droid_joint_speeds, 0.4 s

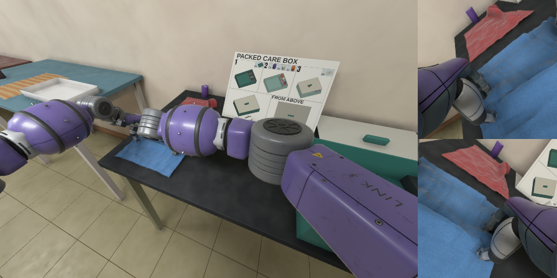R joints 109 -8 -93 61 42 -87 98, 598 112 15, 0 0 -100, 91 -40 0, 25, tips 15 21 124, 21 61 125, 4 62 125, -12 60 122. L joints 100 46 -73 65 81 -49 -8, 673 280 15, 0 0 -100, -92 40 0, 27, tips 15 -19 124, 21 -61 125, 4 -63 125, -12 -57 122. Torso joints 357. Base. Head 0 42. Camera 189 0 443, 74 0 -67, 0 -100 0

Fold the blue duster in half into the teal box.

[0.00, -0.01, 0.01, -0.07, 0.00, 0.04, -0.05, 0.83, 0.000, 0.000, 0.000, 0.000, -0.017, -0.001, 0.000, -0.014, 0.000, 0.000, -0.016, 0.000, 0.02, -0.07, 0.02, -0.12, 0.03, -0.02, -0.06, 0.80, 0.000, 0.000, 0.000, 0.001, 0.016, 0.000, 0.000, 0.014, 0.000, 0.000, 0.017, 0.001, 0.000, 0.000, 0.000, 0.000, 0.00, 0.00]
